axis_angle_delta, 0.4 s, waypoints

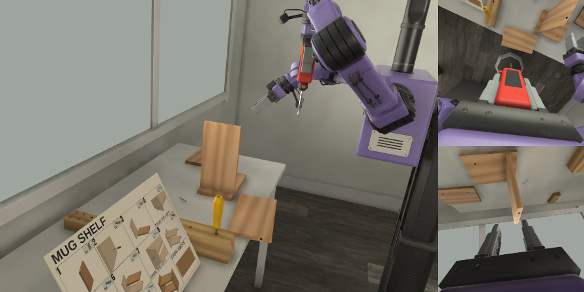R 511 -42 1136, 68 18 -71, -23 97 2, 44. L 318 153 1332, 1 -1 -100, 28 -96 2, 46. Base. Camera 125 1264 1458, 35 -87 -34, -91 -40 7

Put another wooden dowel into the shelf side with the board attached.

right position: 0.0 -0.2 0.0; rotation: 0.01 0.21 0.98 0.3
left position: 0.0 -0.2 0.1; rotation: 0.69 0.13 0.71 0.1; gripper: 3.6
base: -0.7 0.0 7.8
